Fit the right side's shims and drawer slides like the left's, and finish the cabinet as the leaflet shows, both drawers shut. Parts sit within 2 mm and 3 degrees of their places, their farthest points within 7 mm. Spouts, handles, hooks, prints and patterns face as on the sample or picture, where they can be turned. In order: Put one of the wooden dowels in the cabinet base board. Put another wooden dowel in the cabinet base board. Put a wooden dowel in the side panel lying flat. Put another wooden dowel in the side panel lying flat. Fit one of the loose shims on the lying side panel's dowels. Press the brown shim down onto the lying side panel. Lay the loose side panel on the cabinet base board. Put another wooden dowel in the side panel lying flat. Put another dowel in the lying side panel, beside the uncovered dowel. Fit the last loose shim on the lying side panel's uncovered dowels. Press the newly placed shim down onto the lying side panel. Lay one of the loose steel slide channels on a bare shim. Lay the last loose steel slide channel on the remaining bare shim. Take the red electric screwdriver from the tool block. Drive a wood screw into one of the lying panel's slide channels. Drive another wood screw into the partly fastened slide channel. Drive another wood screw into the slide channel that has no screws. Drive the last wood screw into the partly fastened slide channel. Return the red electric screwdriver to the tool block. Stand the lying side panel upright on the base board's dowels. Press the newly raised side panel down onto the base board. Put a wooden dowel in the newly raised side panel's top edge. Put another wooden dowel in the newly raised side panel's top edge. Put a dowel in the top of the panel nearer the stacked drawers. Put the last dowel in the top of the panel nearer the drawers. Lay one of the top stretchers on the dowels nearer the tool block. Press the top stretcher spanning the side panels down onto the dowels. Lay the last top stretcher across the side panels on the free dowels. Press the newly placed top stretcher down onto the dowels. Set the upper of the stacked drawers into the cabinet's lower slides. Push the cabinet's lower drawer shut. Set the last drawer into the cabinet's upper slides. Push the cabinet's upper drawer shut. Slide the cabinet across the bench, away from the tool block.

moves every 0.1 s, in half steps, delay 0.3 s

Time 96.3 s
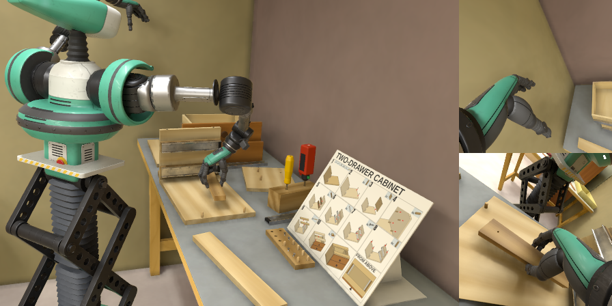C516 R492638624501600500402500479035t517521624i524570626m506570625r490543556l478541551e506547564 L395506782533592521449536421096t515512623i521394624m504394625r487393622l472396602e347515686

Rt500521495
R498492501 L492498499
R500470500 L471492492
R500448500 L451494481
R497436500 L450512470
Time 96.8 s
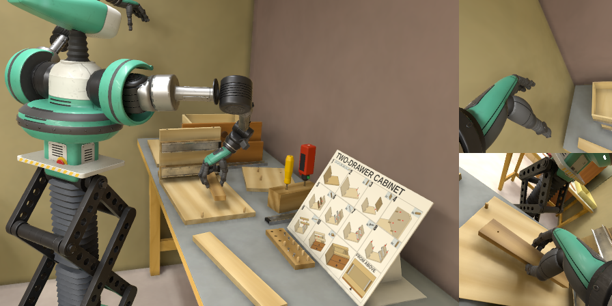C516 R492638624500600500402500479035t516521624i524570626m506570626r490543556l478541551e506547564 L395505782533592521449536421096t515512623i521394624m504394625r487393622l472396602e346515686

R496434501 L458530464497500500500
R498426501500502500500 L468544454496498501500
R501412502 L475558436496498501500
R502400499 L476570421496498501500
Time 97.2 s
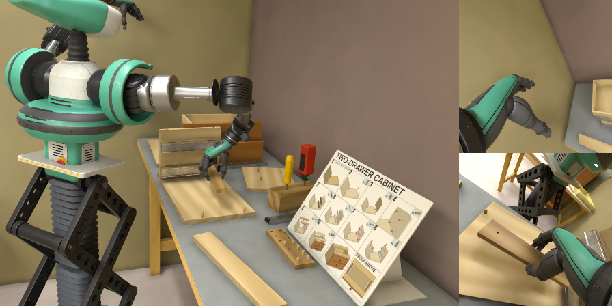C516 R492628623500600500402500479035t516521624i524570626m506570626r490543556l478541551e505546558 L387506778532592521450536421096t515512623i521394624m504394625r487393622l472396602e328526692

R500394500 L474576412494498502500e396556475
R497394500 L474574412493498500500
R497394500500502500500e498508491 L473574413493498500500e449522475
R498398501 L474576415491498502500e420532453
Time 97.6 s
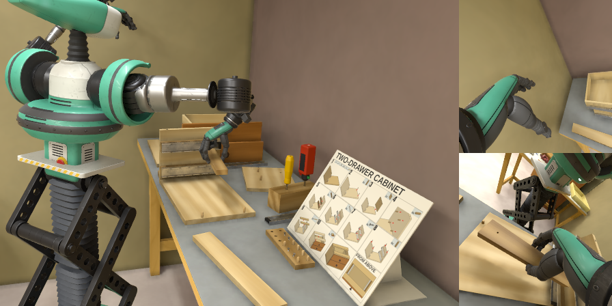C516 R492609624500600501402500480035t516521624i524570626m506570626r490543556l478541551e504545553 L381518765531593521451534419096t515512623i521394624m504394625r487393622l472396602e307540690

R501402502 L475576416e416520441
R500404503501500502500 L475568416496498501500
R498426497 L475574416494498502500
R499444498498500501500 L477566422493498500500
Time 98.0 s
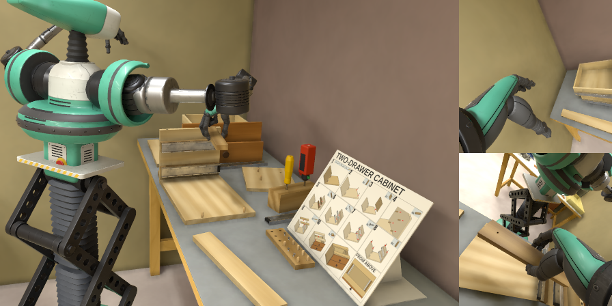C516 R492588624500600501402500480035t516521624i524570626m506570626r490543556l478541551e503544552 L375534747529594518453530417096t515512623i521394624m504394625r487393622l472396602e289547680

R500470500 L481554437
L487540455496500501500
R501500502 L495522476496500501500
hold
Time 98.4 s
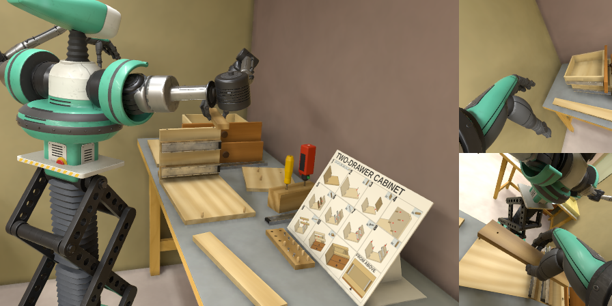C516 R491574623499600501402499480035t516521624i524570626m506570626r490543556l478541551e503542553 L370548731529594516455528415096t515512623i521394624m504394625r487393622l472396602e276548666

hold
hold
hold
hold
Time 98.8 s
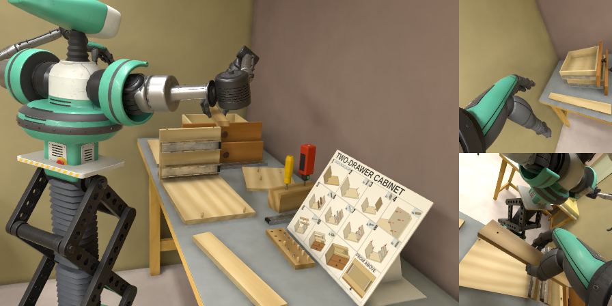C516 R492573623499600501402499480035t516521624i524570626m506570626r490543556l478541551e503541553 L369552727528595514455526415096t515512623i521394624m504394625r487393622l472396602e274547663

L497496500
hold
L498498501
hold
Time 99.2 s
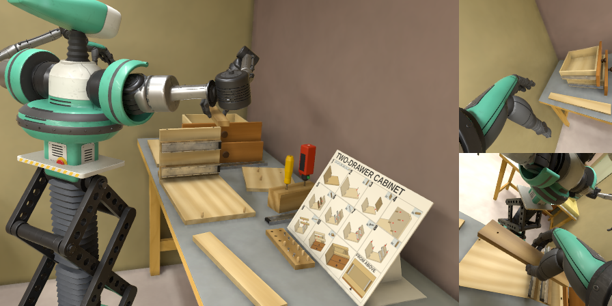C516 R492573623499600501402499480035t516521624i524570626m506570626r490543556l478541551e503541553 L369552727528595514455526415096t515512623i521394624m504394625r487393622l472396602e274547663

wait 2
B504504500
B512511500
B521521500
B530529500
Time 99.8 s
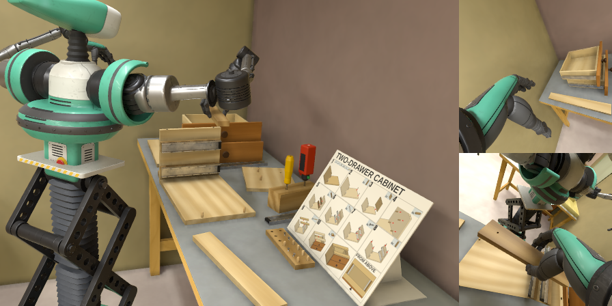C516 R492573623499600501402499480035t516521624i524570626m506570626r490543556l478541551e503541554 L368552727528595514455526415096t515512623i521394624m504394625r487393622l472396602e274547664

B536535500
B539538501
B538537501
B534534500
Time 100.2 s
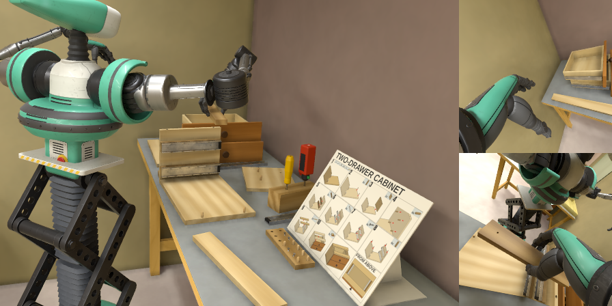C516 R488573635499600501402499480035t516521624i524570626m506570626r490543556l478541551e499542569 L365551739528595515455527415096t515512623i521394624m504394625r487393622l472396602e270547679

B528528500
B521520500
B512510500
hold
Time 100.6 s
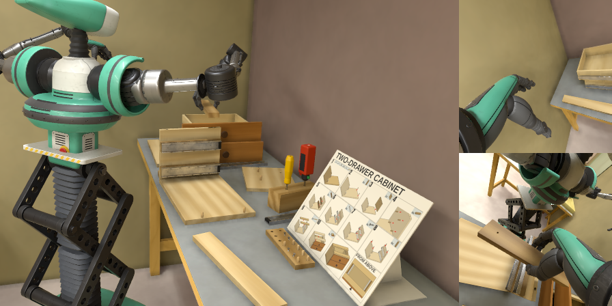C516 R482573658499600500402499480035t516521624i524570626m506570626r490543556l478541551e493541588 L359552761528595514455526415096t515512623i521394624m504394625r487393622l472396602e264547698

hold
hold
hold
hold
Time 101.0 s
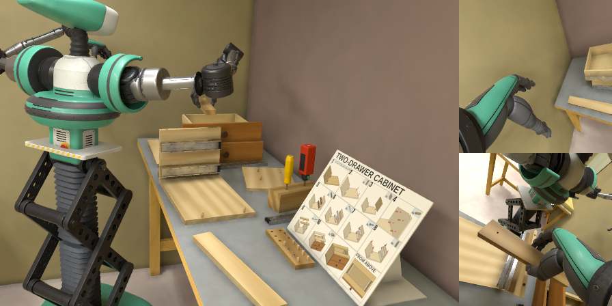C516 R481574663499600500402499480035t516521624i524570626m506570626r490543556l478541551e492541592 L358552766528595514455526415096t515512623i521394624m504394625r487393622l472396602e263547702

hold
hold
hold
hold
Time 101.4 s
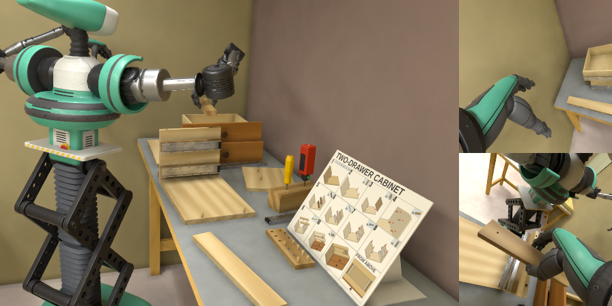C516 R481573663499600500402499480035t516521624i524570626m506570626r490543556l478541551e492541592 L357552766528595514455526415096t515512623i521394624m504394625r487393622l472396602e263547702

hold
B500501498
B499508488
B499520471
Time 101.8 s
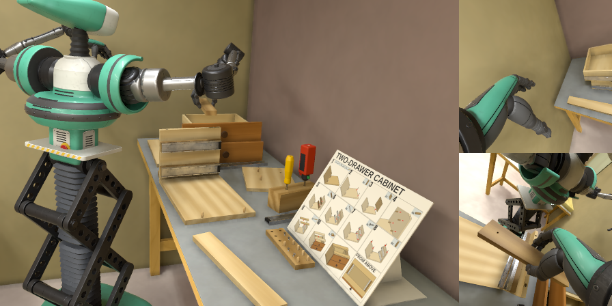C516 R481573662499600501402499480035t516521624i524570626m506570626r490543556l478541551e492541592 L357551765528595514455526415096t515512623i521394624m504394625r487393622l472396602e263547702

B498532453
B498540441
B497543437
B498541440
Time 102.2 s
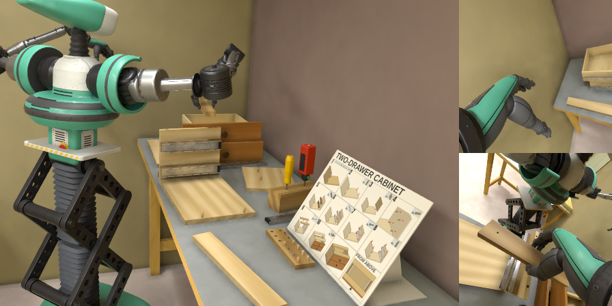C516 R478574656499600501401499488035t516521624i524570626m506570626r490543556l478541551e483541586 L363551768529595512448526418096t515512623i521394624m504394625r487393622l472396602e262547713

B498534450
B499522466
hold
hold
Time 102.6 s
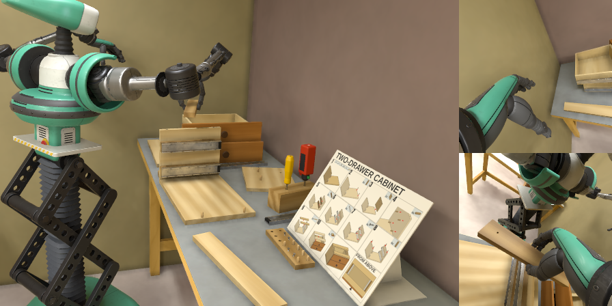C516 R464573647500600501400500503035t516521624i524570626m506570626r490543556l478541551e459541575 L368552776531595507437526427096t515512623i521394624m504394625r487393622l472396602e263547737

hold
hold
hold
hold
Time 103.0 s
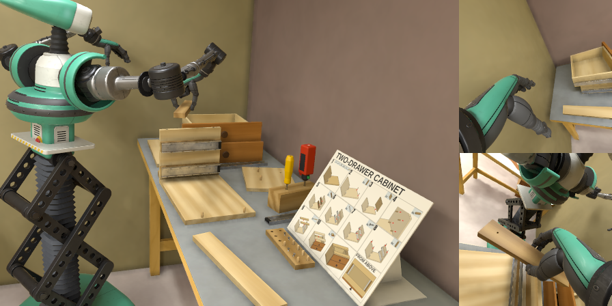C516 R464574644499600501400499507035t516521624i524570626m506570626r490543556l478541551e456541574 L372551777531595506434526430096t515512623i521394624m504394625r487393622l472396602e264547741

hold
hold
hold
B501500499
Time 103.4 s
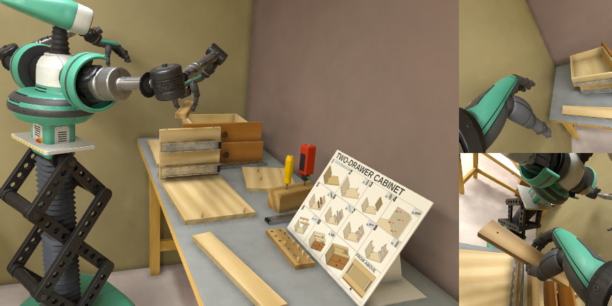C516 R463573645499600501400499507035t516521624i524570626m506570626r490543556l478541551e456541574 L371552777531595506434526430096t515512623i521394624m504394625r487393622l472396602e264547741

B504499491
B510498478
B516495463
B523493450
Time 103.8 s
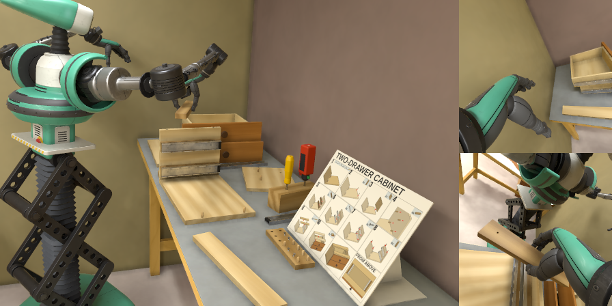C516 R463573644499600501400499507035t516521624i524570626m506570626r490543556l478541551e456541573 L372551777531595506434526430096t515512623i521394624m504394625r487393622l472396602e265547742

B528492438
B531491430
B533490425
B533489424
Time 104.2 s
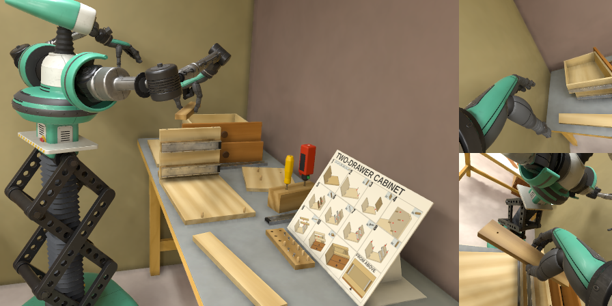C516 R470573633500600501402499521035t516521624i524570626m506570626r490543556l478541551e453541564 L398551777532595502425526440096t515512623i521394624m504394625r487393622l472396602e287547756

B533490425
B530490431
B527492439
B522493450
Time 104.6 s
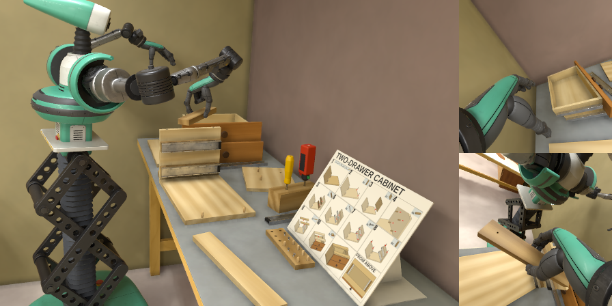C516 R477573616500600501408499539035t516521624i524570626m506570626r490543556l478541551e446541549 L434552771531595496414526455096t515512623i521394624m504394625r487393622l472396602e325547773

B517496463
B510498478
hold
hold
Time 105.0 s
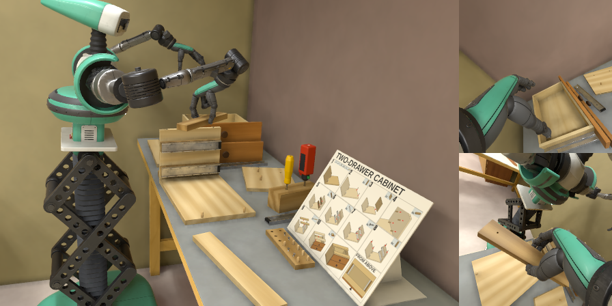C516 R482574599499600501416499555035t516521624i524570626m506570626r490543556l478541551e440542540 L466552759530595490408526471096t515512623i521394624m504394625r487393622l472396602e354547780

hold
hold
hold
hold
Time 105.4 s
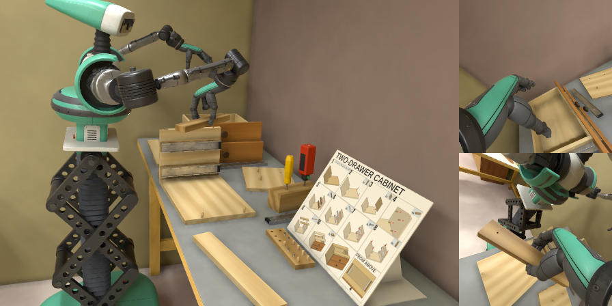C516 R481573598500600501417499556035t516521624i524570626m506570626r490543556l478541551e439541540 L468552758530595490408526472096t515512623i521394624m504394625r487393622l472396602e357547780

hold
hold
hold
R500486500500506500500
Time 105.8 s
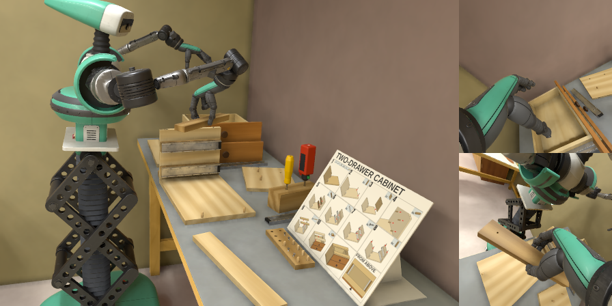C516 R481574597500600501417499556035t516521624i524570626m506570626r490543556l478541551e439541540 L468552758530595490408526472096t515512623i521394624m504394625r487393622l472396602e357547780

R500474500500510500500
R500458500500518500500
R503448500500522500500
R510444503500528500500
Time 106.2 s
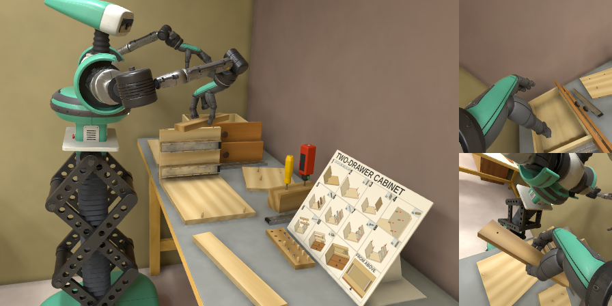C516 R481572597500600501419499558035t516521624i524570626m506570626r490543556l478541551e439541540 L468552758530595490408526472096t515512623i521394624m504394625r487393622l472396602e357547780

R519446506500532500500
R536456511500536500500
R549468516500536500500
R562482519500534500500
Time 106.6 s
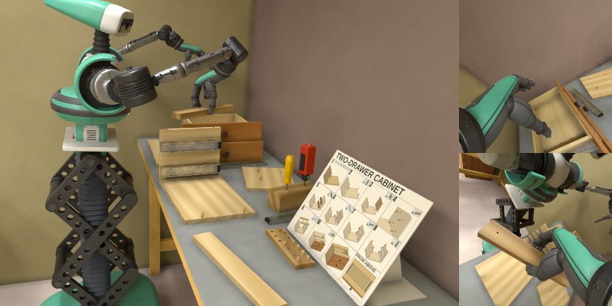C516 R483560598500600501432499573035t516521624i524570626m506570626r490543556l478541551e439540540 L468551758530595490408526472096t515512623i521394624m504394625r487393622l472396602e357547780

R567492520499534498500e524476522
R568500521499534498500e521478522
R567504520499534498500e521480522
R560516517500534497500
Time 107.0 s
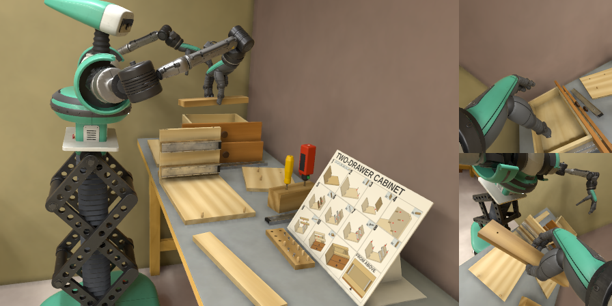C516 R493556601499600501449499586035t516521624i524570626m506570626r490543556l478541551e443536544 L468552758530595490408526472096t515512623i521394624m504394625r487393622l472396602e357547780

R552526516500536497500
R538538511502536499500
R529546508502534499500
R518558504499534498500
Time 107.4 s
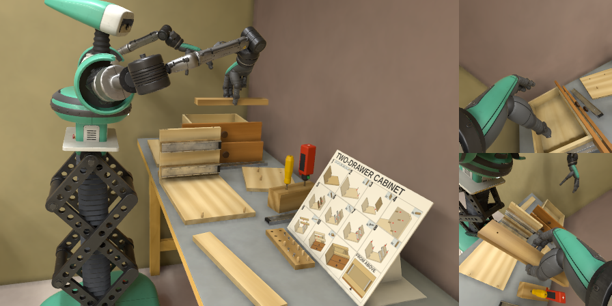C516 R506558605500600500472500596035t516521624i524570626m506570626r490543556l478541551e447533547 L468552758530595490408526472096t515512623i521394624m504394625r487393622l472396602e357547780

R511566502499534498500
R504574499500534497500
R500574500500536497500
R502572506502534499500
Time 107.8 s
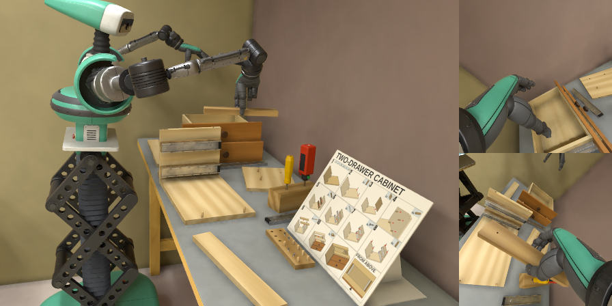C516 R512570606500600500500500600035t516521624i524570626m506570626r490543556l478541551e445538544 L468552758530595490408526472096t515512623i521394624m504394625r487393622l472396602e357547780

R505568516502534499500
R511562532500534500500
R516554548500534500500e513494510
R521548564500536500500e527486520
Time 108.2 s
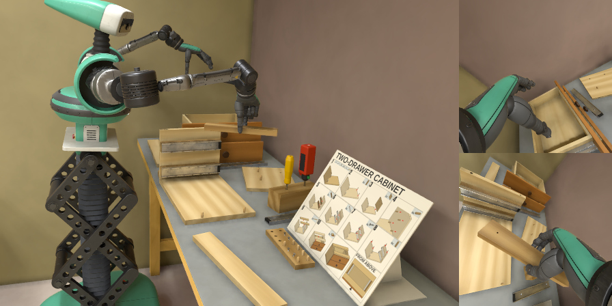C516 R513584607500600501522499598035t516521624i524570626m506570626r490543556l478541551e440543540 L468551758530595490408526472096t515512623i521394624m504394625r487393622l472396602e357547780

R524544572500536497500e537480530
R525544576500536497500e544486535
R525544576502536499500e549490543
R526546578502536499500
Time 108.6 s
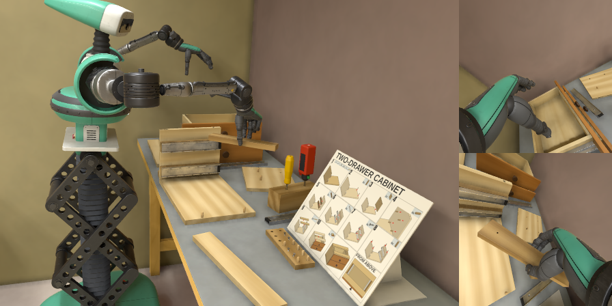C516 R517596618500600500546500589035t516521624i524570626m506570626r490543556l478541551e445541544 L468552758530595490408526472096t515512623i521394624m504394625r487393622l472396602e357547780

R527544577502536499500
R526544578502536499500e555498564
R526546578500538500500e554504569
R526546578499538498500
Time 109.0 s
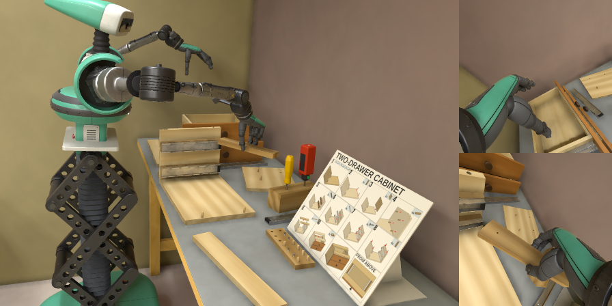C516 R524606635500600500570500571035t516521624i524570626m506570626r490543556l478541551e456539554 L468552758530595490408526472096t515512623i521394624m504394625r487393622l472396602e356547780

R527542577500538497500
R527544577500536497500
R527546577500538500500
R527546577500538500500
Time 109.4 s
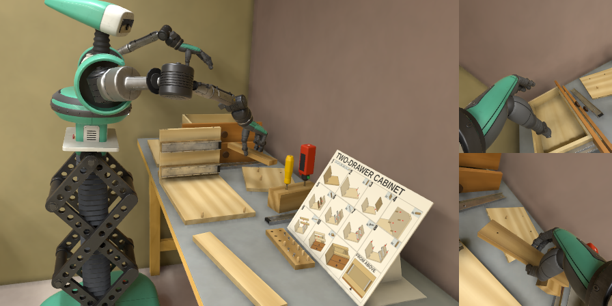C516 R530616650500600500586500550035t516521624i524570626m506570626r490543556l478541551e467540569 L468551758530595490408526472096t515512623i521394624m504394625r487393622l472396602e357547780

R526544575499538498500e527528607
R526544575499538498500e518530611
R525542574499536498500e510536614
R522540563499532498500
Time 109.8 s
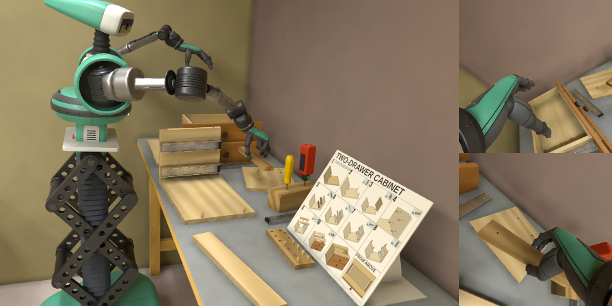C516 R535626665500600500596500526035t516521624i524570626m506570626r490543556l478541551e474546590 L468552758530595490408526472096t515512623i521394624m504394625r487393622l472396602e357547780

R517538547499524498500
R511534524499514498500
R503532508
R500520500
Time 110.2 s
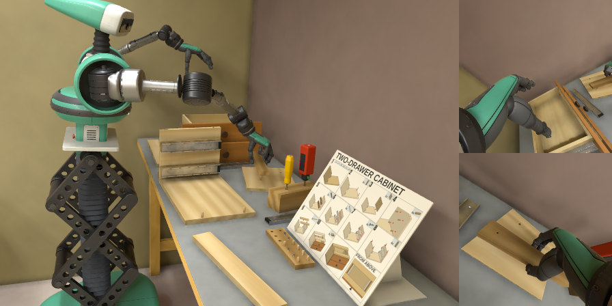C516 R540634677500600500600500506035t516521624i524570626m506570626r490543556l478541551e475554610 L468552758530595490408526472096t515512623i521394624m504394625r487393622l472396602e357547780

R500506497
hold
hold
hold
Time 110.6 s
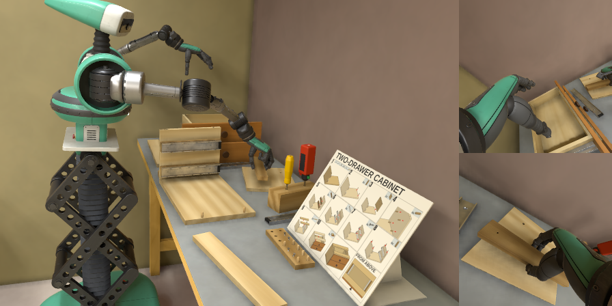C516 R541639679501600499600499502035t516521624i524570626m506570626r490543556l478541551e474557613 L468552758530595490408526472096t515512623i521394624m504394625r487393622l472396602e357547780

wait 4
R503500498501500504500
R506504495502500506500
R505504496501500504500
R502504499
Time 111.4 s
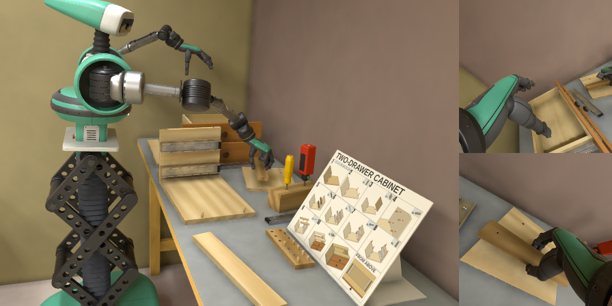C516 R541639679500600499600500503035t516521624i524570626m506570626r490543556l478541551e474557613 L468552758530595490408526472096t515512623i521394624m504394625r487393622l472396602e357547780

hold
hold
hold
R500500500
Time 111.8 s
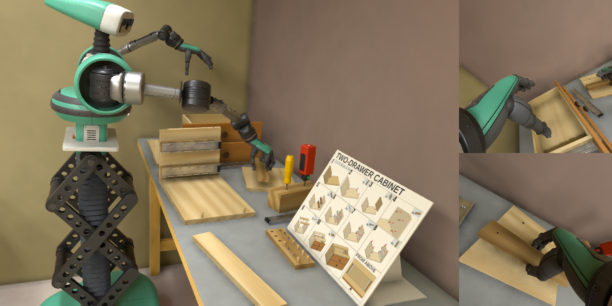C516 R542640679497600500600503502035t516521624i524570626m506570626r490543556l478541551e474558613 L468552758530595490408526472096t515512623i521394624m504394625r487393622l472396602e357547780

R499504498498500501500
R497506500
R498506501
hold
hold
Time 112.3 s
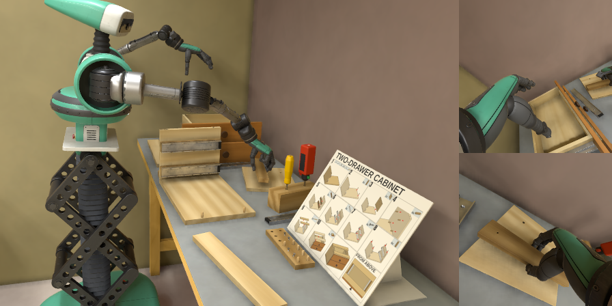C516 R542641678497600499600503502035t516521624i524570626m506570626r490543556l478541551e474559613 L468552758530595490408526472096t515512623i521394624m504394625r487393622l472396602e357547780

R499500498
hold
hold
R497504500
